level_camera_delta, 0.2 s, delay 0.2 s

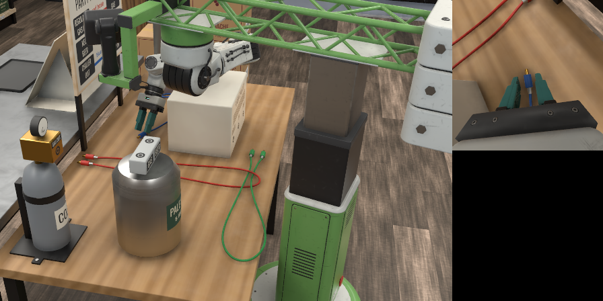R -272 984 1779, -26 81 -52, -83 9 55, 32. Base. Camera 1016, 1 52 86, 100 -3 0

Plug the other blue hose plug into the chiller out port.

R501511500500500500468 B500500500
